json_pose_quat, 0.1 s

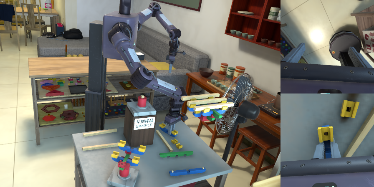R 451 -245 23, 0 0 -100, -59 -80 0, 14. L 398 332 247, 0 0 -100, 0 -100 0, 110. Base. Camera 357 -1580 854, -8 91 -41, 99 14 10
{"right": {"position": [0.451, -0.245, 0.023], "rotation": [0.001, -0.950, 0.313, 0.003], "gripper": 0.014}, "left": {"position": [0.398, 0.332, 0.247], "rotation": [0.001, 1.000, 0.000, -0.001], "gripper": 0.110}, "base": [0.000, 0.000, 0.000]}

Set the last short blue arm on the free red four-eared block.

{"right": {"position": [0.452, -0.245, 0.042], "rotation": [0.002, -0.950, 0.313, 0.002], "gripper": 0.000}}
